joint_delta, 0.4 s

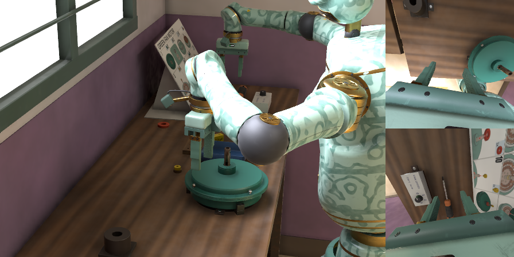R joints 105 57 -93 53 -124 109 39, 579 -539 131, 1 0 -100, 98 20 1, 50. L joints 113 77 -87 131 142 -123 95, 383 327 191, 1 2 -100, -4 -100 -2, 66. Torso joints 233. Base. Camera -56 1595 801, 32 -87 -37, -94 -35 1

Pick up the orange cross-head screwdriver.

R501502500504499501502500 L500501500501500500500500 B527458468
